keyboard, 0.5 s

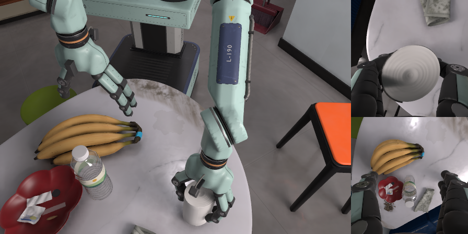R -205 499 453, 0 100 0, 97 0 -26, 152, tips 0 -92 177, 15 90 178, -15 90 178. L 57 689 249, -12 97 -21, -87 0 50, 66, tips 0 49 176, 15 -37 179, -15 -43 178. Camera 1228, -1 79 62, 100 1 0

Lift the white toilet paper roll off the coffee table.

L> f1 z2 thumb 0 7 1 index 0 -5 1 middle 0 -6 1
